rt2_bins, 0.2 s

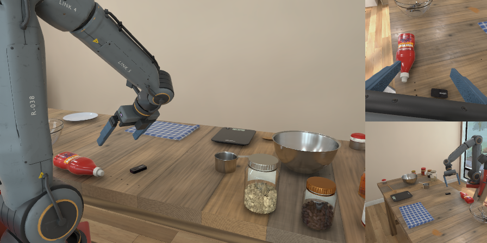R 286 354 127, -35 63 -69, 91 40 -10, 128. Camera 158 -566 435, 35 90 -27, 93 -37 -1

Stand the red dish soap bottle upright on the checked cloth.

0 88 141 117 120 115 144 0
